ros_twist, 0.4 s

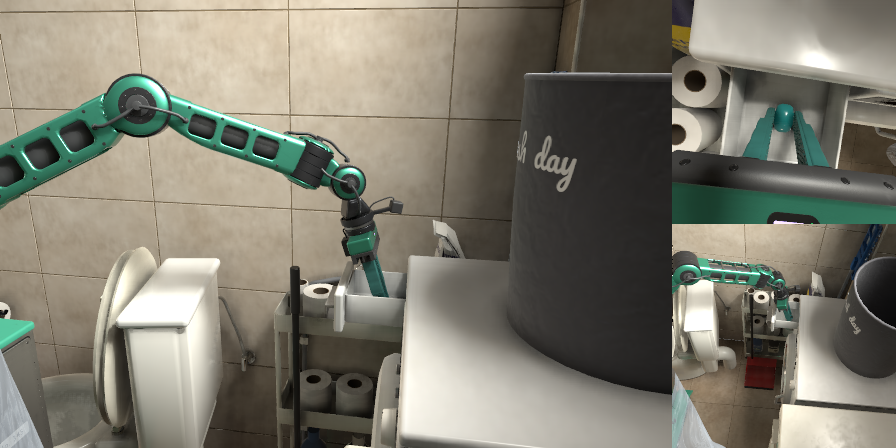R 566 -862 773, 0 -31 -95, -100 0 0, 29. Camera -403 -910 1238, 95 15 -29, 16 -99 1

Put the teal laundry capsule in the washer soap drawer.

twist: {linear: {x: 0.000, y: 0.000, z: 0.000}, angular: {x: 0.00, y: 0.00, z: 0.00}}
gripper: {position: 0.053}
